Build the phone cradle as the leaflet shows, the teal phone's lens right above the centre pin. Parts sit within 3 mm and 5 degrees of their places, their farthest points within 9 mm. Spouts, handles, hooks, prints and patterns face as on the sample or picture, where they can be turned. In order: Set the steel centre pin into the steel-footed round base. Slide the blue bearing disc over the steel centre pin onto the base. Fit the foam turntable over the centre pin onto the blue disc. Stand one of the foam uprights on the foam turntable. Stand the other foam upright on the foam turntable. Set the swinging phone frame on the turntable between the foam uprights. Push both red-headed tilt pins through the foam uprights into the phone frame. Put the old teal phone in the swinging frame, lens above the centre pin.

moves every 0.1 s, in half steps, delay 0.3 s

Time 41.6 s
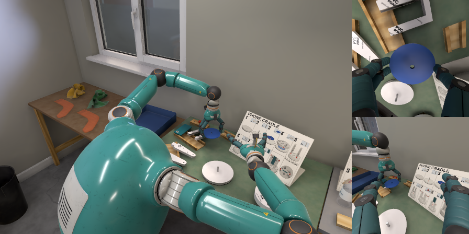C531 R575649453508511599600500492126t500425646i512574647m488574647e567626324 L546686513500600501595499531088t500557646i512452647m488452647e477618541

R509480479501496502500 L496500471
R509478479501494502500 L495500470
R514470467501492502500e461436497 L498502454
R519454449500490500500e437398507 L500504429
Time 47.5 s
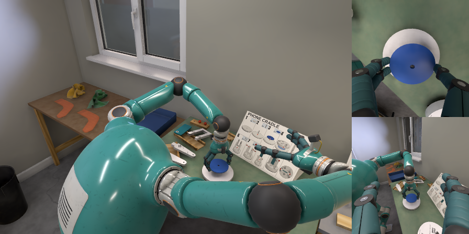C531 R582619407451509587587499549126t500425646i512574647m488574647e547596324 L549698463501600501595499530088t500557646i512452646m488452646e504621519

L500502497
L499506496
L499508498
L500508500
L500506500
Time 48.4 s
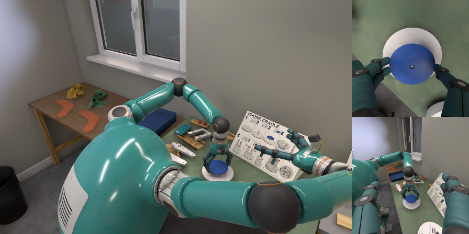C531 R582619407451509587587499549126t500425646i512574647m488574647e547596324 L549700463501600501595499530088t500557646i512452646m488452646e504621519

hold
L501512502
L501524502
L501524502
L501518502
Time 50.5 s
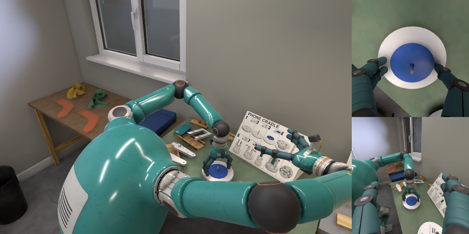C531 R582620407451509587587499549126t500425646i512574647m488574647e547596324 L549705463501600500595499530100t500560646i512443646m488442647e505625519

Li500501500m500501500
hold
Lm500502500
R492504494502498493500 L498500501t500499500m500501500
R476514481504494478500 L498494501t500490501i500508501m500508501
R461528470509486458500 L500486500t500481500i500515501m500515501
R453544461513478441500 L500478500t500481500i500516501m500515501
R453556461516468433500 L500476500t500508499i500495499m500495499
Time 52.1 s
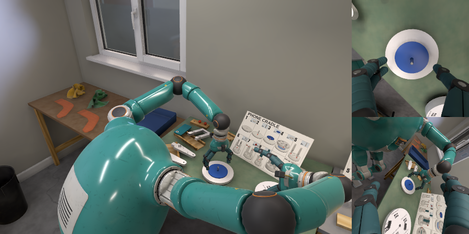C531 R566645395437544564515426565126t500425646i512574647m488574647e544598319 L549694463501600501595499530096t500558645i512444646m488444646e503619519

R522560523519436442500 L500468503
R531558526515434444500 L500470503
R537558531514432446500 L501474502
R543556534512430447500e566588540 L501476502
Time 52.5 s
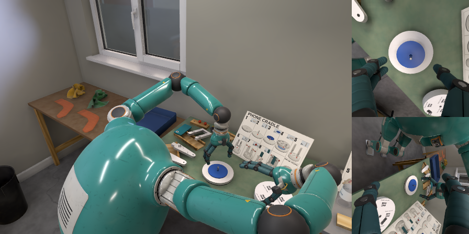C531 R568659397438565544453424545126t500425646i512574647m488574647e553609319 L549686463502600501595498531097t500558645i512444646m488444646e501614519

R548552538511430448500 L501480502
R554548541507428449500 L500486500
R559546541505428451500 L500494500
R563542546504428452500
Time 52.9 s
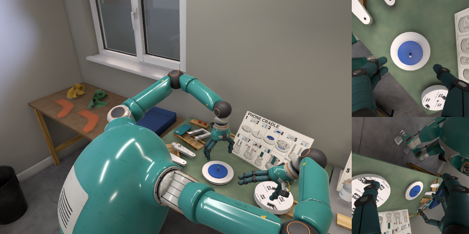C531 R576672403451584524414449502126t500425646i512574647m488574647e568628324 L549680464502600501595498531097t500558645i512444646m488444646e500611519

R567538548499432453500
R563532546496440459500
R555526540495450467500
R542518527497466479500
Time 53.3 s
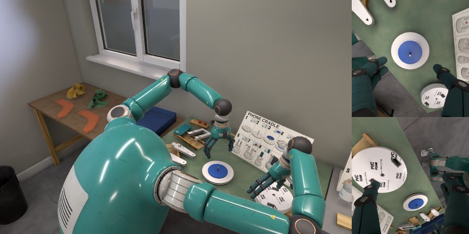C531 R589682412476597508414483452126t500425646i512574647m488574647e578641338 L550678464502600501595498531097t500558645i512444646m488444646e500610519

R522508513500484487500
hold
R499500498
hold
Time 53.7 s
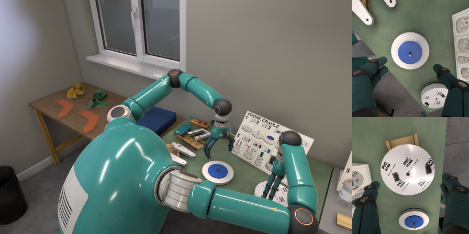C531 R601687420499600501435500424126t500425646i512574647m488574647e583647350 L550678464502600501595498531097t500558645i512444646m488444646e500610519

Rt500499499i500502499m500502499
Rt500492496i500508496m500508496
Rt500482489i500518490m500518490
Rt500477483i500524485m500524485
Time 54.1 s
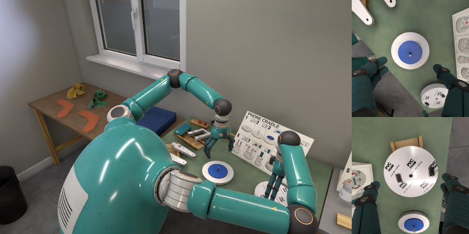C531 R602688421501600501437502423126t500425646i512574647m488574647e583647350 L550678464502600501595498531097t500558645i512444646m488444646e500610519

Rt500481484i500521485m500521485
Ri500513490m500513490
hold
hold
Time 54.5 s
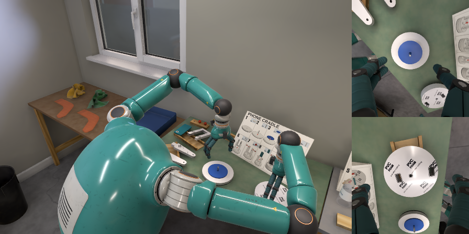C531 R602688421501600501437502423126t500406633i512593636m488593636e583647350 L550678464502600501595498531097t500558645i512444646m488444646e500610519

hold
R500522500t500505505i500494504m500494504
R500542500
R499554498500500503500t500502502i500497502m500497502
R499554498t500507505i500495504m500495504
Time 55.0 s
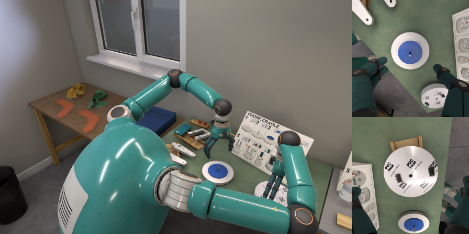C531 R602688421501600501436502423126t500398626i512602629m488602629e583647350 L550678464502600501595498531097t500558645i512444646m488444646e500610519

R500548500t500501501i500499500m500499500
R500536500t500507505i500495503m500495503
R500520500t500498499i500500499m500500499
Ri500501499m500501499
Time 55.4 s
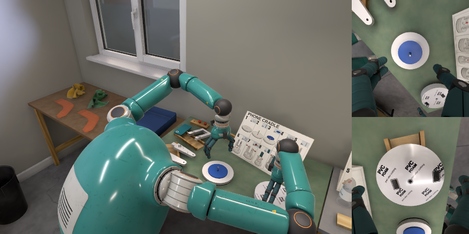C531 R602698420500600501436501423126t500403630i512597632m488597632e582651349 L550678464502600501595498531097t500558645i512444646m488444646e500610519

hold
Rt500499499
Rt500506504i500495503m500495503
Rt500513510i500488509m500488509
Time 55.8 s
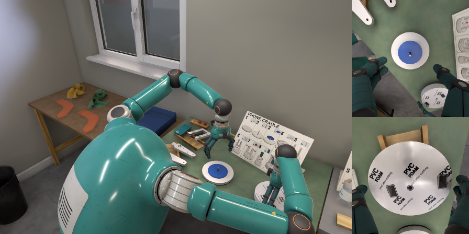C531 R602703420500600501436501423126t500404631i512595633m488595633e582653348 L550678464502600501595498531097t500558645i512444646m488444646e500610519

Ri500488508m500488508
Rt500512508i500487508m500487508
Rt500504503i500496502m500496502
Rt500510504i500493503m500493503
Rt500520508i500485506m500486506
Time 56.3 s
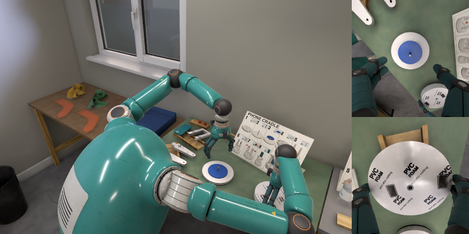C531 R602703421500600501436501423126t500413639i512586640m488586640e582653348 L550678464502600501595498531097t500558645i512444646m488444646e500610519

Rt500528509i500479507m500480507
Rm500480507
Rt500526509i500479508m500479508
hold
Rt500526509
hold
R500498500 L498500501
R502478499500502500500 L494494511
R499454498503506503500 L486486520
R487430506509526508500 L479480528
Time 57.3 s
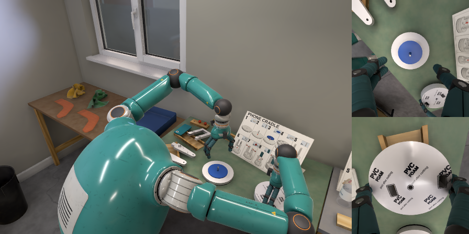C531 R602703421500600501436501423126t500417640i512582641m488582641e582653348 L550678464502600501595498531097t500558645i512444646m488444646e500610519

R469422513513548515500 L476476537
R444432530510562518500 L471472543
R421448547502568517500 L467470550
R409466560493568514500e516498549 L463468555
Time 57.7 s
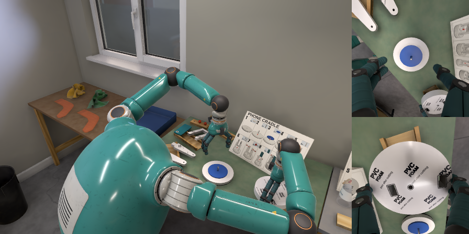C531 R600693421496600506427501432126t500417640i512583641m488582641e582650348 L546675469502600501595498531097t500558645i512444646m488444646e496609522

R406480565488566510500e519502568 L463464558503500500500
R407492570485564505500e520494581 L465464557
R410500573486564499500e516486592 L465466554e443484528
R413504577488564495500e511488601 L468470549500498500500
